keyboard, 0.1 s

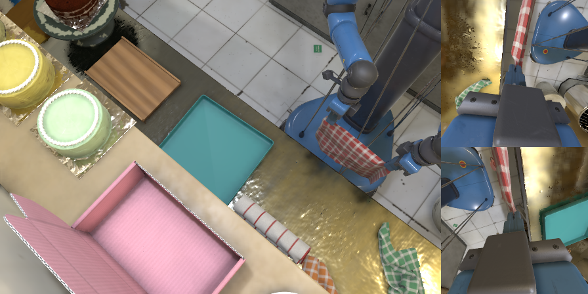R 296 1116 473, -16 97 -16, -66 -22 -71, 2. L 457 1116 319, -28 96 5, 68 16 72, 2. Base. Camera 2078, -5 94 33, 100 5 0

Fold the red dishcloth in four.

R> a2 f11 s1 i1 l1 x1 L> a1 f11 s1 i1 l1
